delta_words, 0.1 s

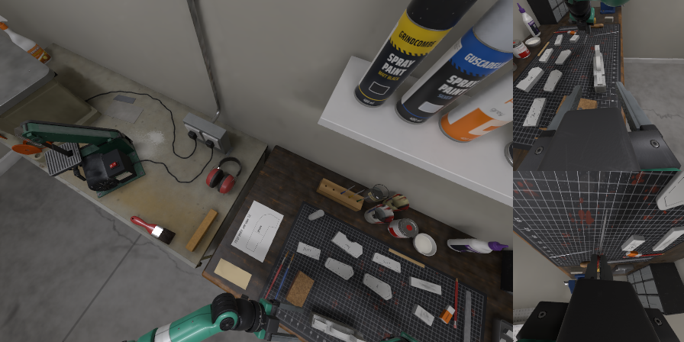R 498 753 -308, 66 72 -22, 45 -15 88, 4. L 120 688 -225, 82 50 -27, -31 1 -95, 62. Base. Camera 1674, 0 93 36, 100 0 0

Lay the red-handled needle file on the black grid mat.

R right 16 down 31 near 18 tipnear 8 ccw 4 tipleft 3 close 4 L right 0
